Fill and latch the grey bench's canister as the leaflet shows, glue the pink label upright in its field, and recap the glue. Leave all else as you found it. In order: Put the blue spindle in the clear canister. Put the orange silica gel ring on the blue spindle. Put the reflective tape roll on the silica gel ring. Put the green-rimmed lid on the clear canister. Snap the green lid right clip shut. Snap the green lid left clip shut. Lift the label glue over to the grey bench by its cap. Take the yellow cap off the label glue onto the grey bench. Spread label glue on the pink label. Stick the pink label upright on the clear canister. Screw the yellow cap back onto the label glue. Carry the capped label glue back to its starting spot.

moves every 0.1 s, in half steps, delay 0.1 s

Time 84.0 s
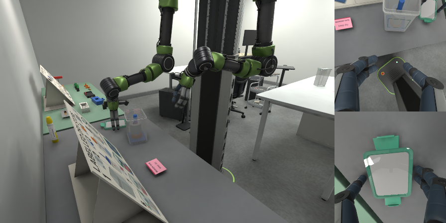C523 R425610472500600500528500404106t500438646i512561647m488561647e494533509 L512571446462592494472495596055t500537645i512464646m488464646e616531468

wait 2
Rm500499500
hold
Rt500504500i500496500m500496500
Rt500505500i500495500m500495500
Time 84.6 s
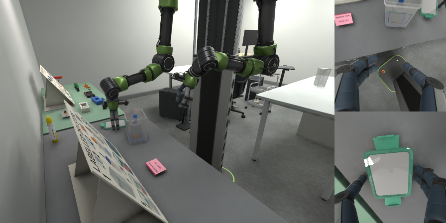C523 R425610472500600500528500404106t500438646i512561647m488561647e494533509 L515571447463593494472495596055t500537645i512464646m488464646e618530470

Ri500495500m500495500
Rt500505500i500494500m500494500
Rt500505500i500494500m500494500
Rt500505500i500494500m500494500
Rt500499500i500499500m500498500
Rt500504501i500496501m500496501
Rt500509501i500492501m500493501
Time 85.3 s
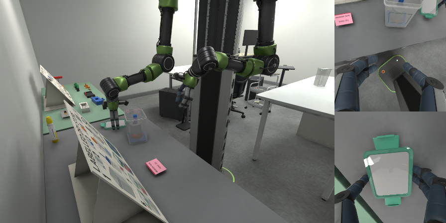C523 R425610472500600500528500404094t500444645i512555646m488555646e494533509 L515571447463593494472495596055t500537645i512464646m488464646e618530470

Rt500514500i500490501m500490501
R502496501i500490501
R502478501i500489501m500489501
R502454501500498502500
R505424497500486500500
